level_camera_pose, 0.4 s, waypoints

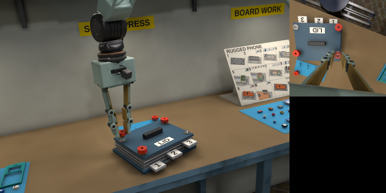R -114 370 795, 0 100 0, -87 0 -50, 28. Base. Camera 1277, -3 31 95, 100 9 0
R471592449500600500413500450028 B500500500

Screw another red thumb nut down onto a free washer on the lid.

R471593449500600500412500453001
